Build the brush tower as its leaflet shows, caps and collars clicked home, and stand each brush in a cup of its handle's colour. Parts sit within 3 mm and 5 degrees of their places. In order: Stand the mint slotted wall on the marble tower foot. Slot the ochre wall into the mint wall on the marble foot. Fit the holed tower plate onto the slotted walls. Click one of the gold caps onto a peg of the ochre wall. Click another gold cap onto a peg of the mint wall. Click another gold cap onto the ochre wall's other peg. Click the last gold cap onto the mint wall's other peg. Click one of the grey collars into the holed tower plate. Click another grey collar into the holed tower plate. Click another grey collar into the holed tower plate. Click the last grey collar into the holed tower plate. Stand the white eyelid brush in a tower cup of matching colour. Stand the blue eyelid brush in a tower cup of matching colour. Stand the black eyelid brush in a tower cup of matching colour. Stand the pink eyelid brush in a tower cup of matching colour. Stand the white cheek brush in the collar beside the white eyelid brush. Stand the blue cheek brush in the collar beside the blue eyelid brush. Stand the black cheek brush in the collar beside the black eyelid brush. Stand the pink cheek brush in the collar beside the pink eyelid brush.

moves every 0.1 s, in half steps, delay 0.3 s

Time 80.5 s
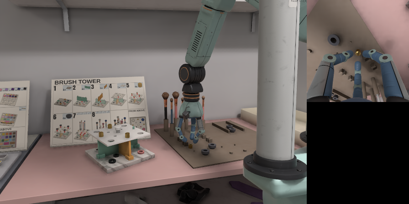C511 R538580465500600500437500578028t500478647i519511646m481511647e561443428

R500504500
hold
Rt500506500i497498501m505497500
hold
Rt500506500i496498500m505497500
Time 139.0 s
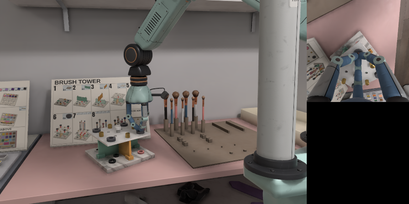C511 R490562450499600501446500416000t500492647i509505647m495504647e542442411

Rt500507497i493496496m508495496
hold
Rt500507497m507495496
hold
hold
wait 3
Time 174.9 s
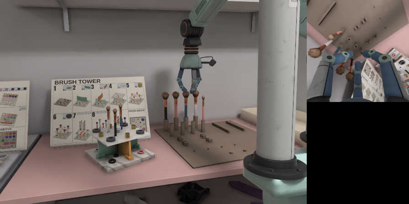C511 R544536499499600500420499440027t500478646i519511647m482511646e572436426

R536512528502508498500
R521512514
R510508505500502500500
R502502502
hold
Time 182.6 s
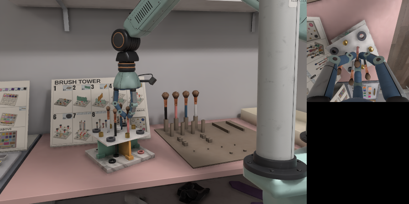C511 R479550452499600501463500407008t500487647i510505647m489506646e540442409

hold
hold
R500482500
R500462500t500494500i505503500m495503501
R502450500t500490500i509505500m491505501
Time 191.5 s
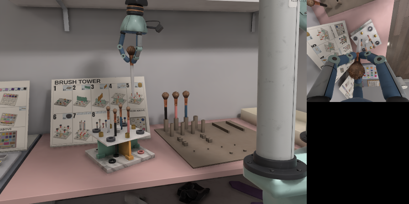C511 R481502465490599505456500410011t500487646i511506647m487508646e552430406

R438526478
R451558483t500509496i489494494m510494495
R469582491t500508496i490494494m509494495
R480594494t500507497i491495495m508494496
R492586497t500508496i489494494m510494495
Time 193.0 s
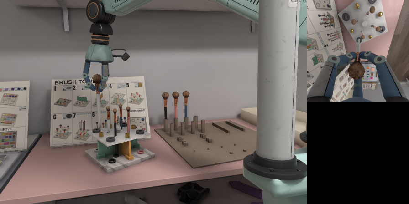C511 R454526456489599504463500407011t500487646i511505647m487508646e532450408

R486506499500500498500
R474516498500500496500
R480524498
R492530499
R500540500i490495495m508494496
R502550500
R500558500
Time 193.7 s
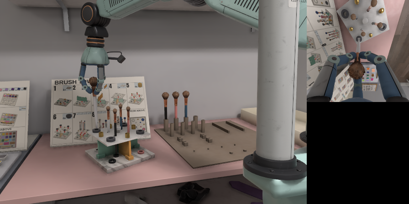C511 R450529456491600504463500407011t500487646i511505647m487508646e529455408

R500560500
R500552500
R502540500
R502528500502500500500
R500520500
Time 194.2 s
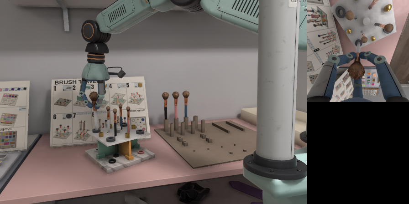C511 R450543456491600504463500407011t500487646i510506647m486507646e527459409

R500512500
R500504500
hold
hold
Rt500504499i495497498m505497498
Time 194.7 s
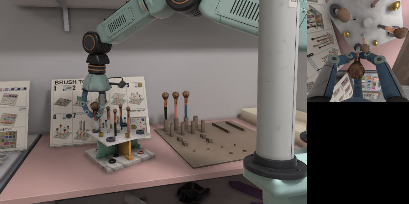C511 R450551456491599505463501407011t500487646i510506647m486507646e526462410

Rt500501500i499500500m501500500
Rt500498500i502501500m498501500
Rt500496500i503502500m496502500
Rt500489499i511507499m491505499
Rt500486500i514509499m487507500
Rt500489500i511507500m492505501
Rm496503501
Ri502501500
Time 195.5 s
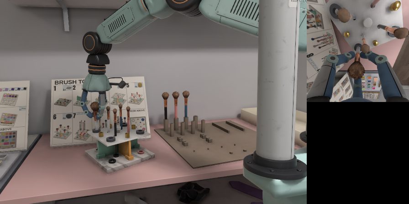C511 R450551456491599505463501407020t500482647i514508647m483510646e526461410

hold
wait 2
R500482500
R500460500
R500442500
R502438500
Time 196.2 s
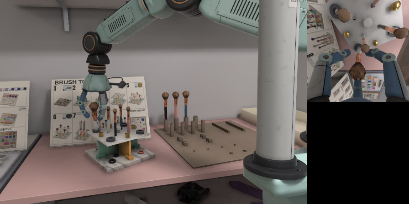C511 R450551456491599505463501407042t500471647i525515646m474515647e526461410

R506440505498502500500
R517446514498504500500
R539460532498508500500
R562472548498512498500
R575482559498514498500
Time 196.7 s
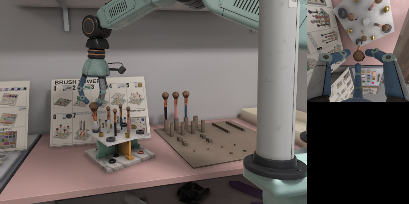C511 R450538456491599505463501407042t500471647i525515646m474515647e528456409

R582490564498516498500
R584496564498518498500
R584498564496518498500
R584502566496520498500
R584502566498520496500
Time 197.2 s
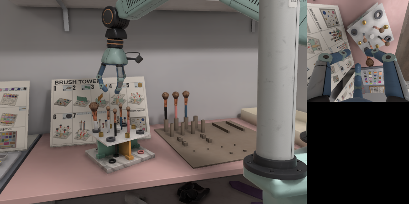C511 R468529469492600504452500412042t500471647i525515646m474515647e538448414

R584502564498520496500
R582502564498520498500
R584502564498522498500
R584504564498522496500
R584504566498520496500
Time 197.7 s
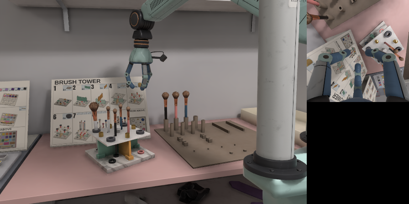C511 R491529487495600502437499423042t500471647i525515646m474515647e549446422

R582502564498520498500
R584502564498520498500
R582504564498518496500
R580506564500516496500
R579508560500514498500
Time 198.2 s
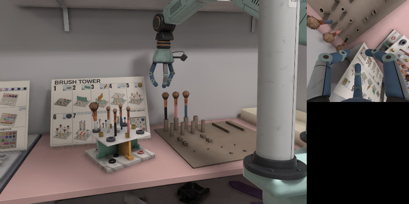C511 R514530505497600501422498437042t500471647i525515646m474515647e559449431

R567508551500512498500
R552508541500508498500
R534512527500506498500
R521514516
hold
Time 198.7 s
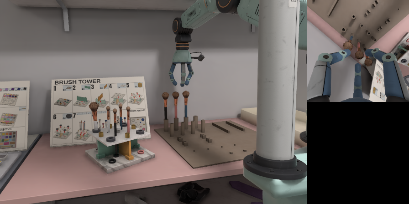C511 R536532521499600500414499449043t500471647i525515646m474515647e567458441

R502502502
hold
hold
hold
R498516500
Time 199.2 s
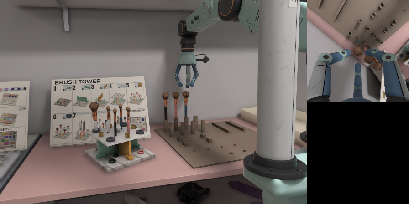C511 R542534525500600500413500452043t500471647i525515646m474515647e569462444

R498534502
R498550502
R498560504
R498562502
R500552502t500505500i496497500m505497500
R500538500
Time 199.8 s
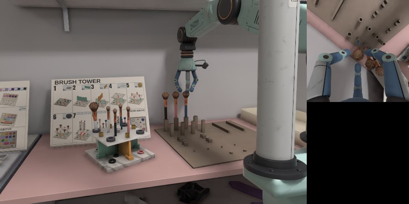C511 R541542526500600500413500451043t500471647i525515646m474515647e569465445

R500526500t500505500m505497500
Rt500505500i496498500m505497500
Rt500505500i496498500m505497500
R500500500t500505500i496498500m505497500
Rt500505500i496498500m505497500
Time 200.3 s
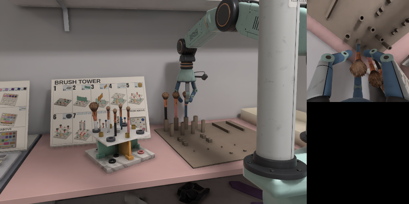C511 R541553526500600500413500451032t500476647i521512646m479512647e568470447

Rt500505500i496498500m505497500
Rt500505500i496498500m505497500
Rt500505500i496497500m505497499
Rt500505500i496497500m505497499
Rt500501499i499499499m502499499
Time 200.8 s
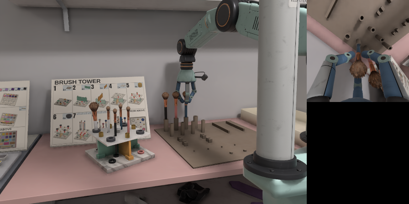C511 R541554526500600500413500451018t500484647i516509647m486508647e568470447

Rt500504497i494497496m507496496
Rt500508495i489494493m512493493
Rt500511494i486492492m514492491
Rt500510495
Rm513493492
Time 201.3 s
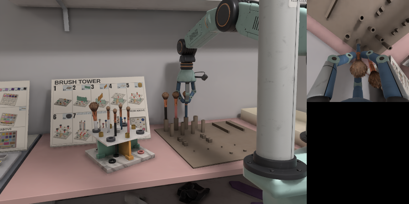C511 R541554526500600500413500451012t500487646i514508646m489506647e568470447

hold
hold
R500482500
R500464500
R500454500
R500448500
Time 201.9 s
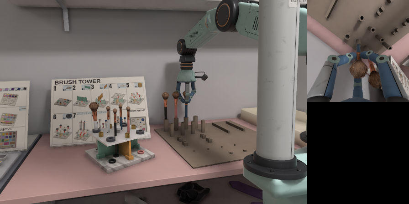C511 R541554526500600500413500451010t500487646i513507646m490506646e568470447

R498446500
R498446496
R496458478500496500500
R490470453500494500500
R483478428500490500500
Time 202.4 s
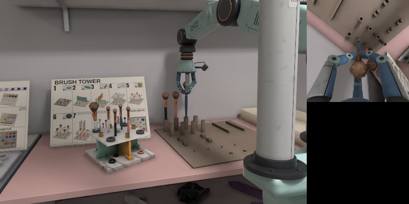C511 R541541526500600500413500452010t500487646i513507646m490506646e569465445

R474482413498488500500
R458484410498486500500
R446486416500484500500
R433486421500482500500
R427486427498482500500
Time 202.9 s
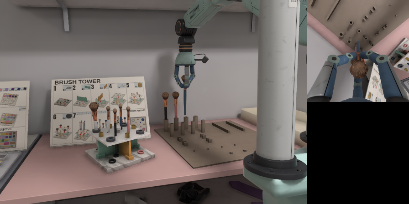C511 R537533511500600500416500445010t500487646i513507646m490506646e568447434

R424488432498482500500
R420486436498480502500
R416486438498480502500
R413486441500482500500
R410486449500482500500
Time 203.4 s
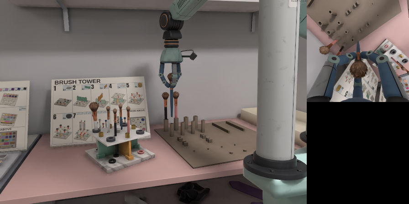C511 R519529490500600501426501432010t500487646i513507646m490506646e562436421

R408486457500482502500
R408490471500484502500
R407492485498486500500
R418496496498490500500
R436502502500494502500
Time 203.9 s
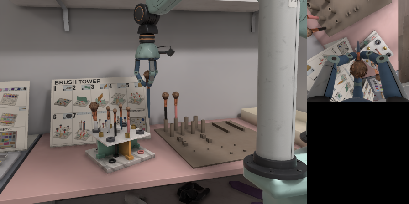C511 R494525475499600501440500420010t500487646i513507646m490506646e552437415

R460510502502496502500
R478514500
R492508501
hold
hold
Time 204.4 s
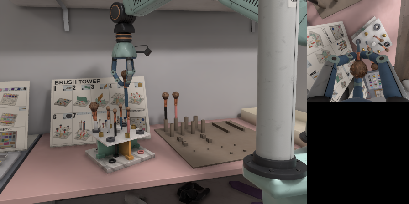C511 R475525474500600500447500415010t500487646i513507646m490506646e539450417

R500500500
hold
hold
hold
R496510500
R492522497
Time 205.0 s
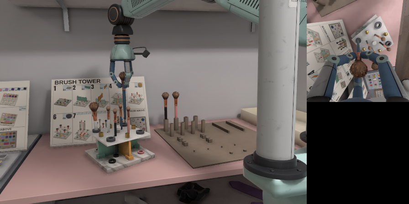C511 R473526474499600501447500415010t500487646i513507646m490506646e539451417

R492530497
R498532500
R500542500
R500552500
R500558500
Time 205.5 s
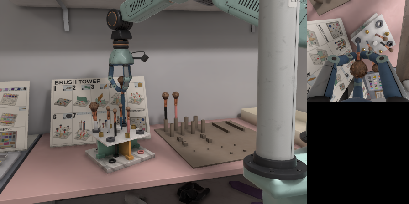C511 R472531473499600501447500415010t500487646i513507646m490506646e537453417

R502558500
R500548502
R500536500
R500526500
R500518500m512493494
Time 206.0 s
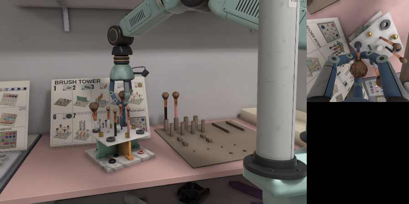C511 R472546474499600501447500415010t500487646i513507646m490506646e536457419

hold
hold
R500500500
hold
Rt500507497i490494495m509495495
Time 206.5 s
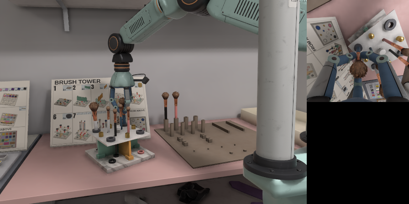C511 R472551474499600501447500415010t500487646i513507646m490506646e535460420

Rt500502499i496498498m503498498
Rt500499500i501501500m499501500
Rt500497500i503502500m497502500
Rt500495500i504502500m496503500
Rt500485500i513508500m485509500
Rt500487500i510506500m487507500
Ri507504500m490505500
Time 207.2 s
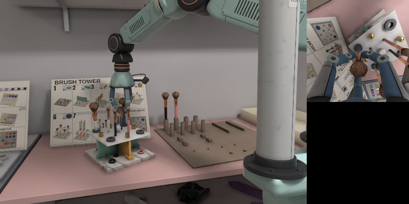C511 R472551473499600501447500415015t500485646i515509646m488507647e535460420

hold
Rm499501500
hold
Rt500500501
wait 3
R500480500
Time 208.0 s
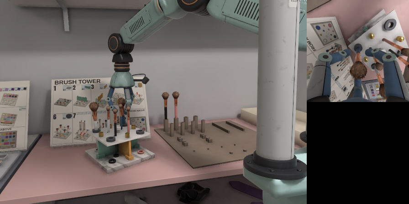C511 R472551473499600501447500415042t500471647i525514646m475514647e535460420

R500460500
R500442500
R502436500t500499500
R507444507500502500500
R517458516500504500500
R529474531500514500500
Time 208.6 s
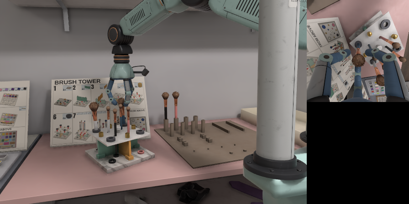C511 R472541474499600501447500415042t500471647i525514646m475515647e536457419

R538484540500526502500
R542494542500534502500
R542498542500538502500
R538498540500538502500
R537498536500538502500
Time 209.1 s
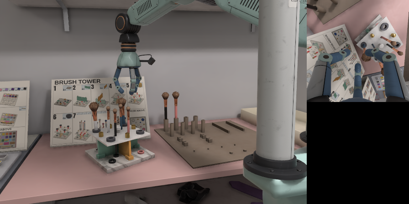C511 R479533481498600501435500424043t500470647i525514646m475515647e541453420

R535498535500538500500
R535498535498536500500
R533498533500538502500
R533500533500538502500
R533498533500536502500
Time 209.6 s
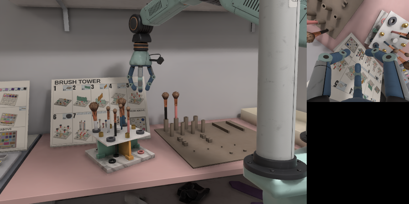C511 R490532491497600502412498452043t500470647i525514646m475515647e546452425

R533500533500536502500
R533498533500538502500
R535498534498538502500
R535500535498536502500
R539500538500538502500
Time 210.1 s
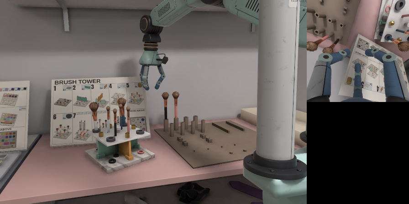C511 R499532500495600503401496486043t500470647i525514646m475515647e551453429

R538498540500536502500
R540500540500534502500
R540504540500530502500
R535506535500524502500
R526510525500514500500
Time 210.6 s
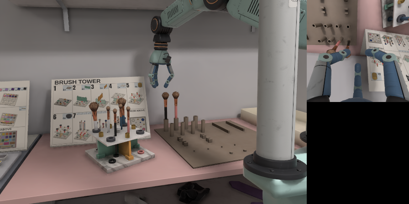C511 R509531511494600503403494521043t500470647i525514646m475515647e556456434

R513514513500504500500
R505510507
hold
hold
R500500500
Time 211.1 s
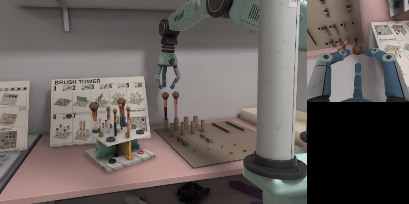C511 R516534518494600504407493536043t500470647i525514646m475515647e559460439

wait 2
R500516500
R500532500
R498550502
R498562502
R498562500
R500552500t500506500i497498501m505497500
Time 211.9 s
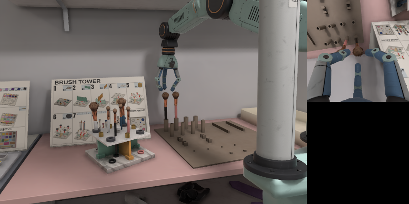C511 R517537518494600504407493536043t500470647i525514646m475515647e559462439

R500536500
R500522500t500506500i496498501
R500512500t500506500i495497500m505497500
Rt500506500i495497500m505497500
Rt500506500i494497500m505497500
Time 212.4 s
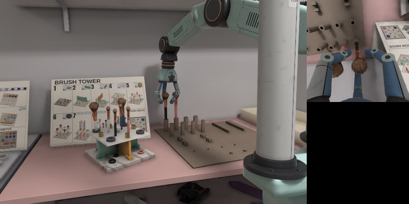C511 R516552518494600504407493536037t500474647i524513647m478513647e558467441

Rt500506500i495497500m505497500
Rt500506500i494497500m505497500
Rt500506500i494497500m505497500
Rt500506500i494497500m505497500
Rt500501499i499499499m505497499
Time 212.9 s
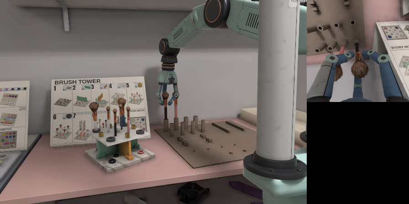C511 R516553518494600504407493536020t500483647i517510647m484509647e558467441

Rt500505497i493496496m506497497
R500502500t500509495i488493493m511494494
hold
Rm509495494
Ri489493494
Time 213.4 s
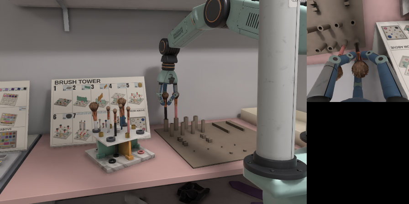C511 R516553518494600504407493536012t500487647i514508648m488507648e558467441

hold
hold
R500480500
R500460500
R500448500
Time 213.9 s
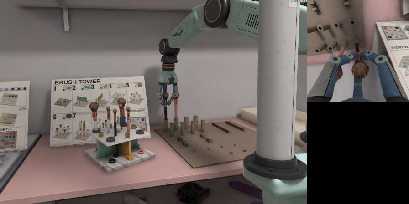C511 R516553518494600504407493536011t500488647i513508647m489507646e558467441

R498444500
R496446498
R495450489498498500500
R489458465500494500500
R480470436500490500500
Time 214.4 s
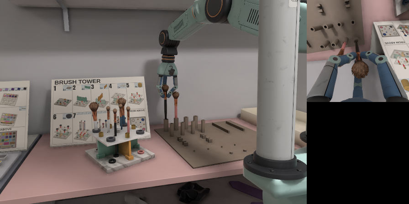C511 R516543518494600504407493536011t500488647i513508647m489507646e559463440

R472476413500486498500
R467478400498482498500t500510495i487492492m511494494
R466480396498480500500t500511495i486491492m513493493
R466480394498478500500t500511494i485490491
R468482394498476500500
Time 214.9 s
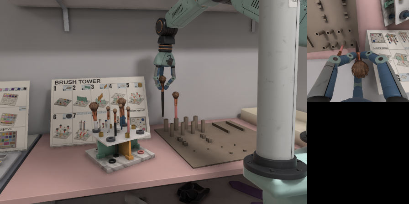C511 R512533505494600504404493529011t500488647i513508647m489506646e558449431

R468482398498476500500
R464482398498476500500m513493492
R460482398498474500500
R455484399498474500500
R451484403498476500500
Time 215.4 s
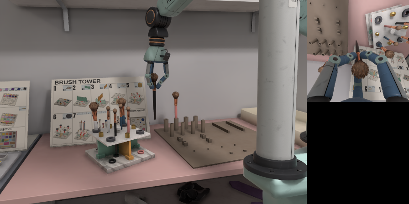C511 R503528476493600502401493508010t500488646i513508647m489506646e558432414

R443482408498478500500
R434482413498478500500
R423486426500480500500t500509496i487492493m511494495
R417492442500482500500t500508496i489493494m510495495
R424506455498486502500m509495496
